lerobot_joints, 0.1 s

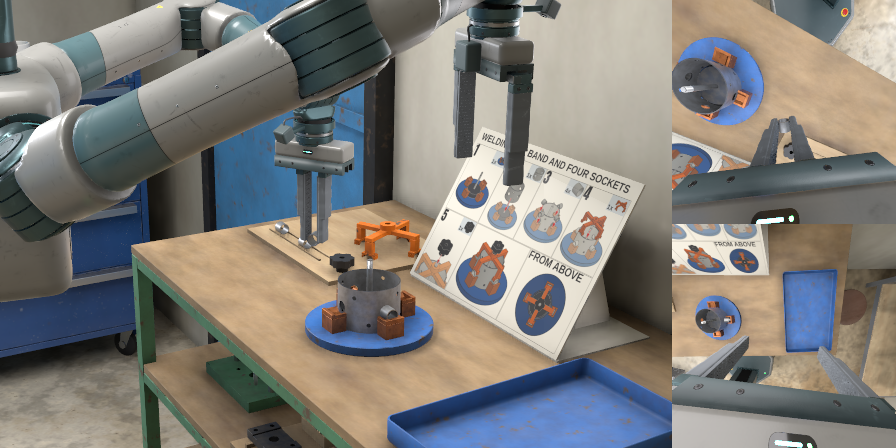R joints 127 41 -112 81 -64 98 -143, 642 -318 363, 0 0 -100, 0 -100 0, 128. L joints 106 34 -109 110 -81 76 -64, 567 153 119, 0 1 -100, -68 73 1, 20. Torso joints 711. Camera -34 -1571 751, 33 89 -32, 94 -35 0
{"right_j1.pos": 126.8, "right_j2.pos": 40.5, "right_j3.pos": -111.6, "right_j4.pos": 81.1, "right_j5.pos": -63.7, "right_j6.pos": 97.7, "right_j7.pos": -142.9, "right_grip.pos": 100, "left_j1.pos": 105.5, "left_j2.pos": 34.1, "left_j3.pos": -109.3, "left_j4.pos": 109.6, "left_j5.pos": -81.5, "left_j6.pos": 76.5, "left_j7.pos": -64.5, "left_grip.pos": 16, "t1.pos": 711.5}

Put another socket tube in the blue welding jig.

{"right_j1.pos": 126.8, "right_j2.pos": 40.6, "right_j3.pos": -111.6, "right_j4.pos": 81.2, "right_j5.pos": -63.7, "right_j6.pos": 97.7, "right_j7.pos": -142.9, "right_grip.pos": 100, "left_j1.pos": 104.8, "left_j2.pos": 26.1, "left_j3.pos": -106.5, "left_j4.pos": 109.4, "left_j5.pos": -81.0, "left_j6.pos": 76.5, "left_j7.pos": -69.5, "left_grip.pos": 0, "t1.pos": 711.9}
